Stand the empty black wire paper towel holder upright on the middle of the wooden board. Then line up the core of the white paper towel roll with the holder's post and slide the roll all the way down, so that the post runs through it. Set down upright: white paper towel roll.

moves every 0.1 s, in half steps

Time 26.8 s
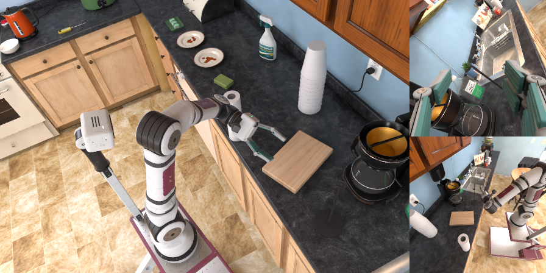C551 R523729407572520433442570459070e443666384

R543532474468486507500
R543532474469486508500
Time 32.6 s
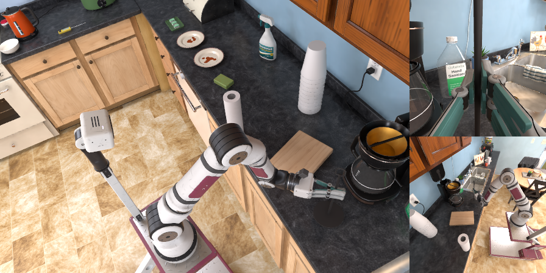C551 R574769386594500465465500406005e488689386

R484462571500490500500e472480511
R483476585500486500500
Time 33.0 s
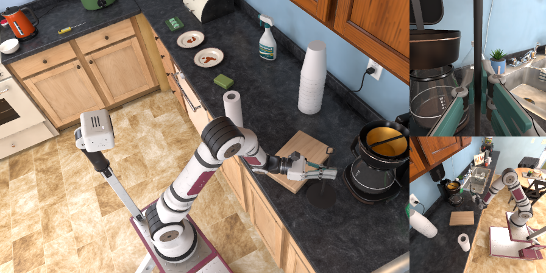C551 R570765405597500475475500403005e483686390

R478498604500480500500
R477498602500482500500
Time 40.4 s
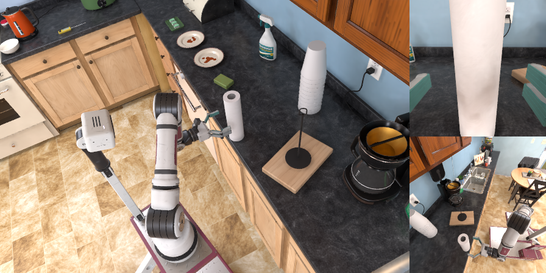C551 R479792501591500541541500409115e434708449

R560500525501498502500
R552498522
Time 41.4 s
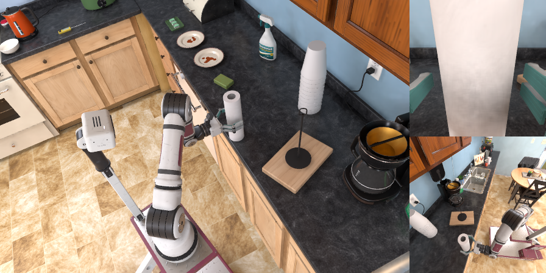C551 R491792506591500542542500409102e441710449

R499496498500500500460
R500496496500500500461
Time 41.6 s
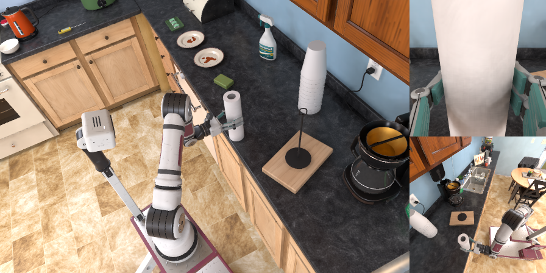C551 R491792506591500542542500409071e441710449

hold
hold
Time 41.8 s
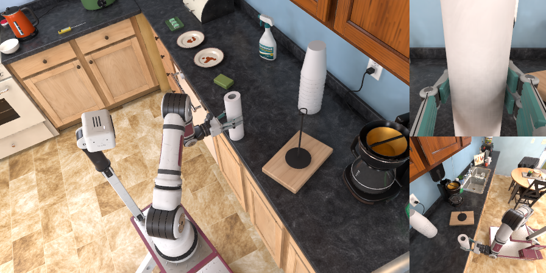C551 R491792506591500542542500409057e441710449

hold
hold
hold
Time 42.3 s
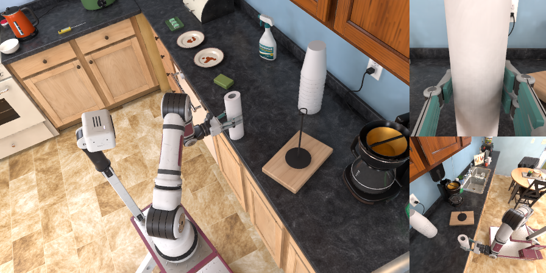C551 R491791506591500542542500409054e441709449

R501442497
R506420493
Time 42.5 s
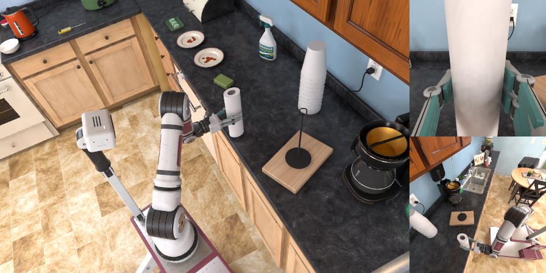C551 R492784506591500542542500409054e441705446

R514404488500502500500
R520396481500506500497
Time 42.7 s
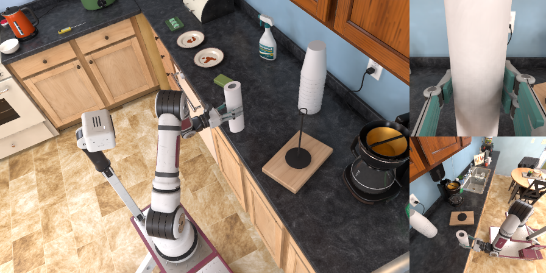C551 R493774505591500541541500409054e440697440

R528398478500508500500
R534398473500510500500
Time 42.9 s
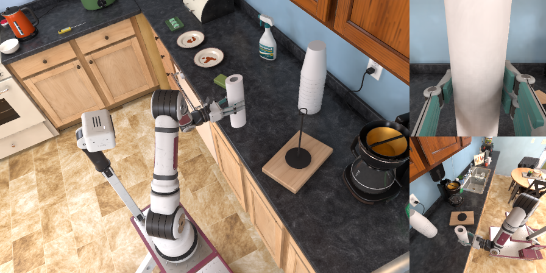C551 R497763502593501538538500407054e440690433

R541402468502512499500
R544404465502514499500
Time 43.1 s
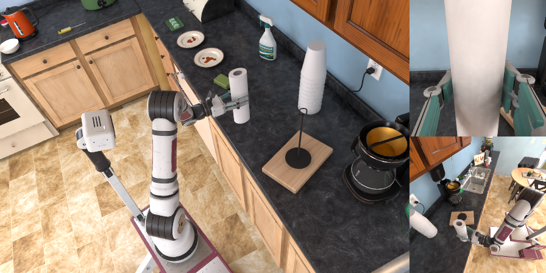C551 R501753499594500533533500406054e439684426

R546408464500514500500
R547408461500512500500
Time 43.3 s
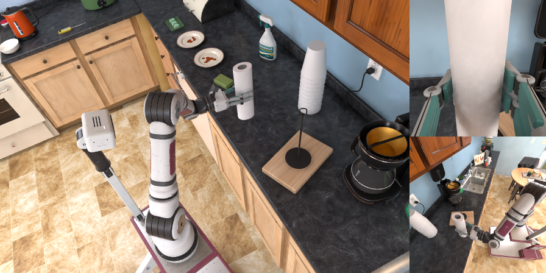C551 R506743495596501528528500404054e439680419

R547406461500512500500
R548408463499514498500
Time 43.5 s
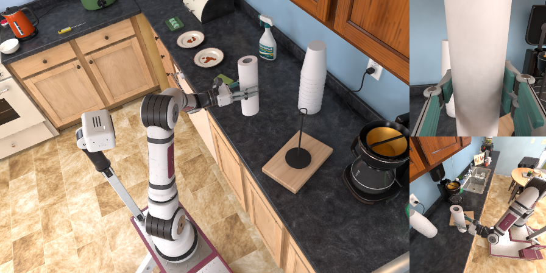C551 R511733491597501524524500403054e439676412

R548410463501514497500
R547410461502512499500
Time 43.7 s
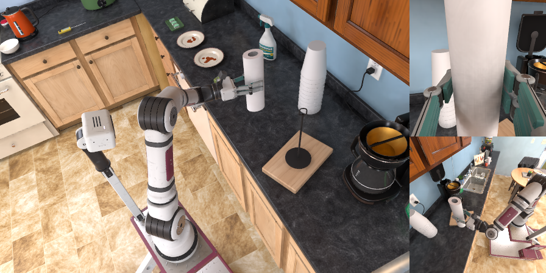C551 R517724487598500519519500402054e438673407

R547412461500512500500
R551410460500514500500
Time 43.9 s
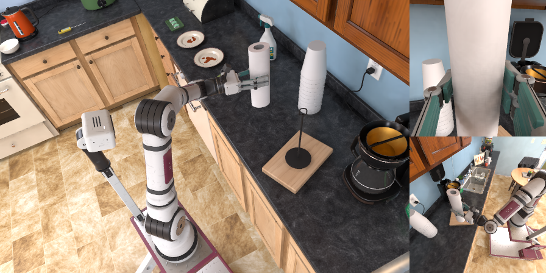C551 R522714483599500514514500401054e438671402

R554416458500512500500
R556418458502510499500
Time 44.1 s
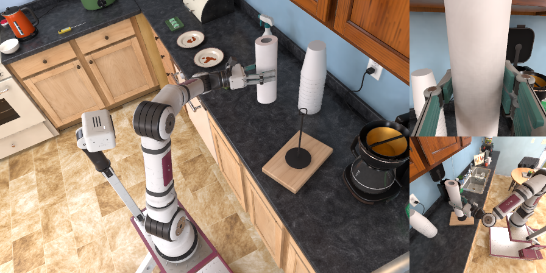C551 R528705479600501510510500400054e438670399

R557428455501508497500
R555438456499506498500
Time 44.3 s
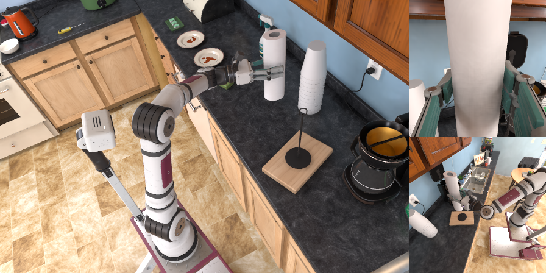C551 R534698474600500507507500400054e438669396

R549456461500504500500
R542472465
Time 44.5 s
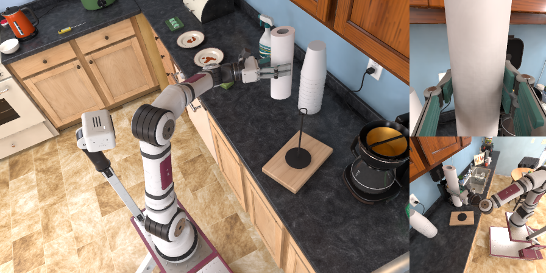C551 R540694470600500506506500400054e438668393

R530486477
R518492486
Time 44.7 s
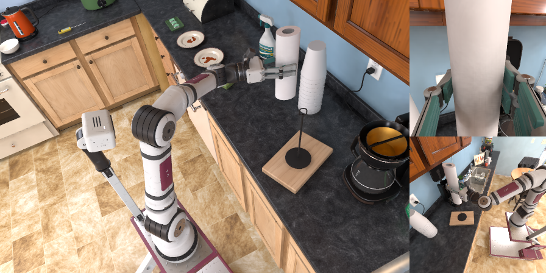C551 R543694468600500506506500400054e439668392

R508496493
hold
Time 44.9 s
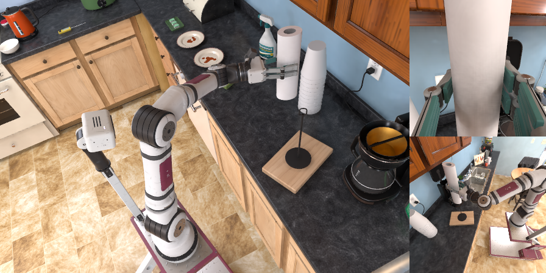C551 R543694468600500506506500400054e439668392

hold
hold
R508496493
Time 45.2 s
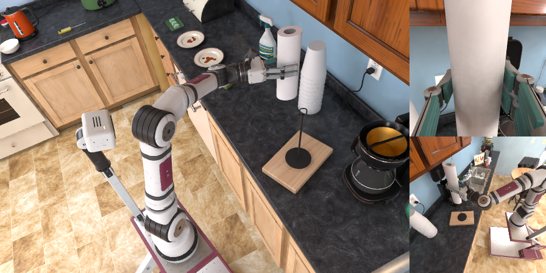C551 R543694468600500506506500400054e439668392

R521498483
R539498469
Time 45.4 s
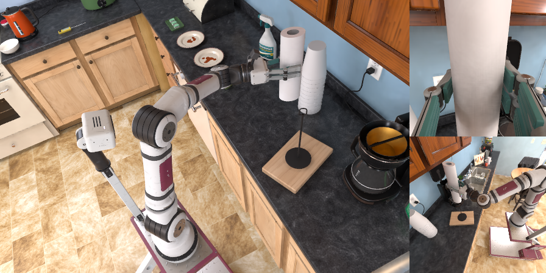C551 R547694466600500506506500400054e439668391

R554502458
R554512458
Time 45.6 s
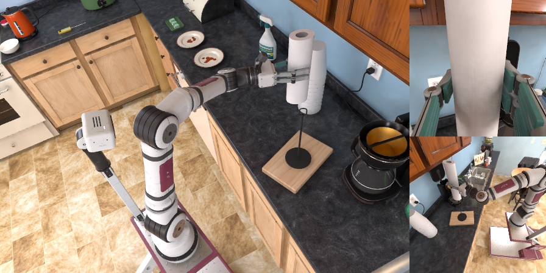C551 R553694461600500506506500400054e440668391

R545524467
R526532479
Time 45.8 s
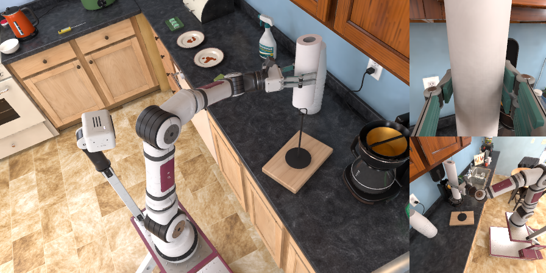C551 R557698458600500506506500400054e442668391

R511534489
R501532497
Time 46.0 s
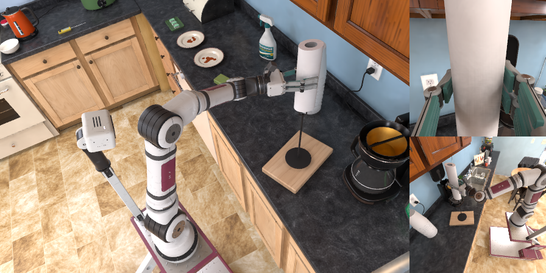C551 R558702457600500506506500400054e443668391

R499532498
R499532498
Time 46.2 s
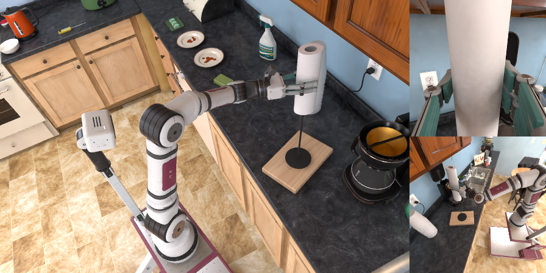C551 R558705457600500506506500400054e444669393

R499538498
R499556498
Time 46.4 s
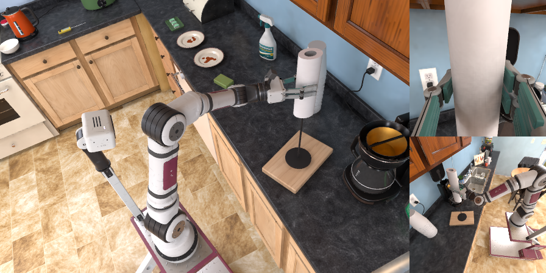C551 R558711457600500506506500400054e445669394

R499572498
R499586498
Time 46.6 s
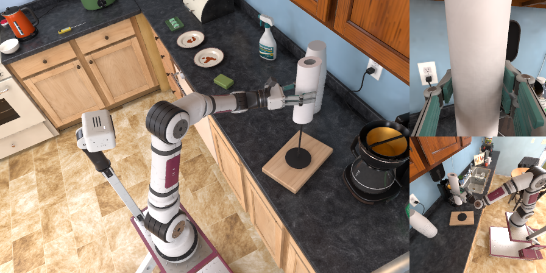C551 R558720457600500506506500400054e447671397

R499594498
R499598498
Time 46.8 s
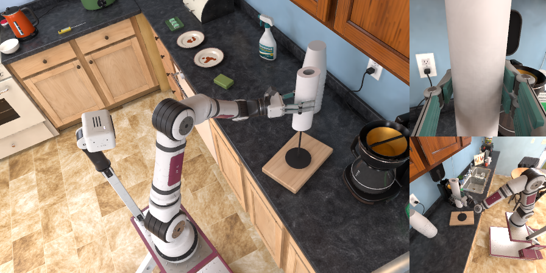C551 R558730457600500506506500400054e450673401

R499598498e543532543
R501598497
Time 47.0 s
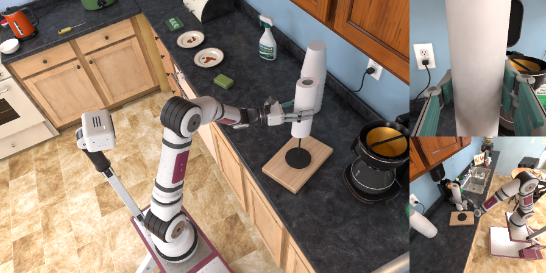C551 R558742457600500506506500400054e455677406

R501596497
R500598500
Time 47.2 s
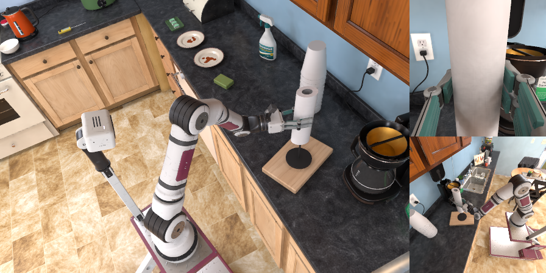C551 R558753457600500506506500400054e460681412

R500596500
R499598498
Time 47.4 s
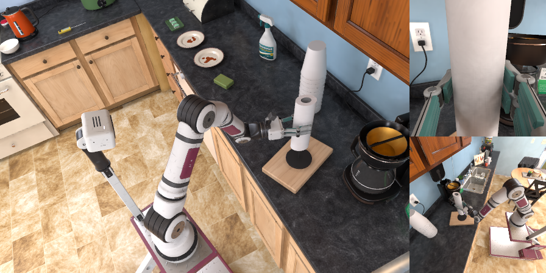C551 R558763457600500506506500400054e464687417

R499592498
R499578498
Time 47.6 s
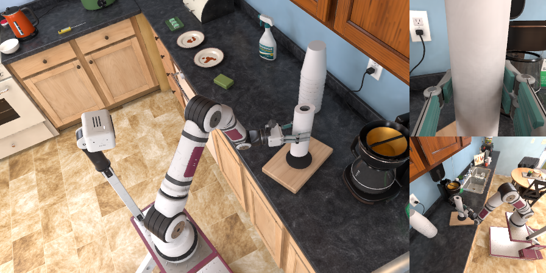C551 R558774457600500506506500400054e468694423

R499560498
R499542498
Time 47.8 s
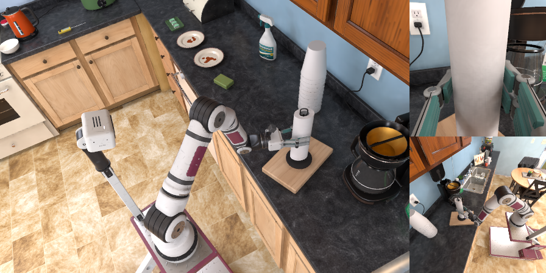C551 R558780457600500506506500400054e471699426

R499528498
R499514498
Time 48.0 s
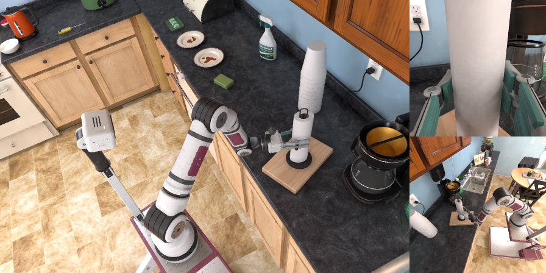C551 R558782457600500506506500400054e472701428

R499508498
R499506498499500503500
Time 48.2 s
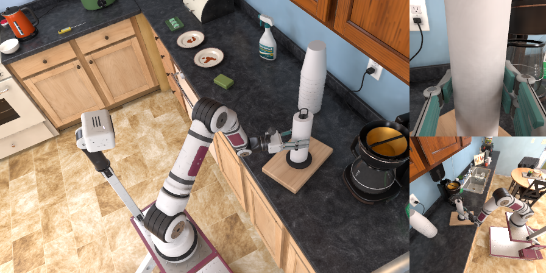C551 R558783457600499506506500400054e472702429

hold
hold
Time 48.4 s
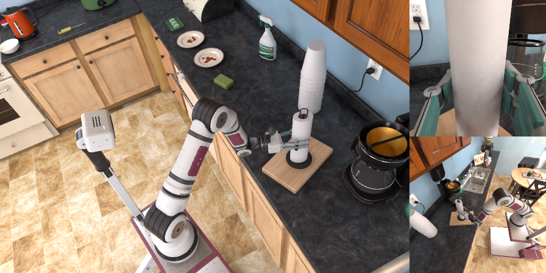C551 R558783457600500506506500400054e472702429

R499502498500500500540
R499502498500500500540
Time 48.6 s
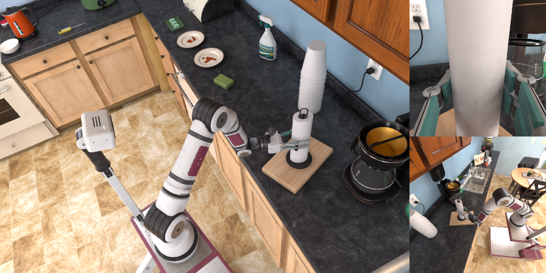C551 R558784457600500506506500400062e472702429

R497500499501500502540
R495496498501500502534
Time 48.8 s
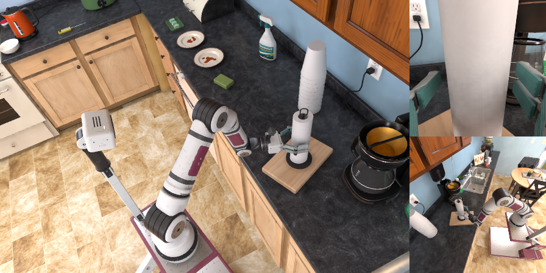C551 R557784457600500506506500400102e472702429

R486496497500500500500
R475494497
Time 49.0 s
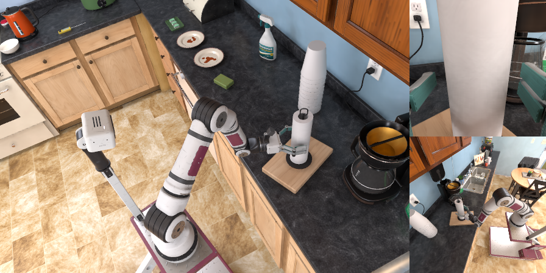C551 R556784457600500506506500400105e472702429

R453494496
R433492495
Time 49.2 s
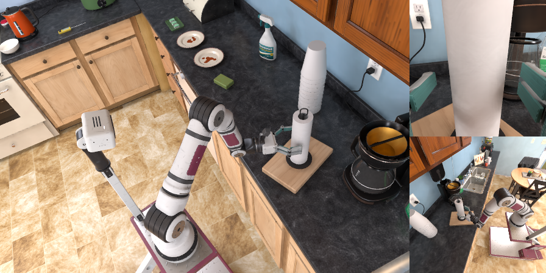C551 R550783457600500506506500400105e470701429

R422488493
R419482492
